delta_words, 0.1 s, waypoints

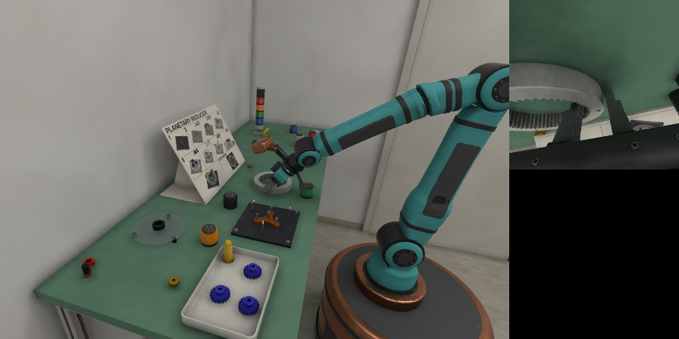R 66 518 944, -57 78 26, -41 0 -91, 31. Camera 537, 1 42 91, 100 -4 0

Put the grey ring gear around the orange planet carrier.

R right 0 tipaway 0 close 31
